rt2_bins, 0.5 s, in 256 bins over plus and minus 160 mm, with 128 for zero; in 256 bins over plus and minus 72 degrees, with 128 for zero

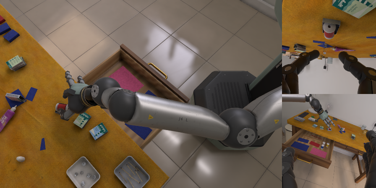R 468 -221 424, 60 78 -18, 77 -51 37, 126, tips 0 -75 145, 23 74 147, 0 74 147, -23 74 147. L 872 257 214, 74 -15 -66, 15 99 -6, 35, tips 0 27 145, 23 -102 129, 0 -25 147, -23 -99 132. Camera 600 525 841, 2 -43 -90, -100 -1 -2

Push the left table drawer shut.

0 128 128 128 128 128 128 0 128 128 128 128 128 128 128 128 128 128 128 128 124 128 134 128 128 128 196 128 124 128 128 128 128 128 132 128 128 129 129
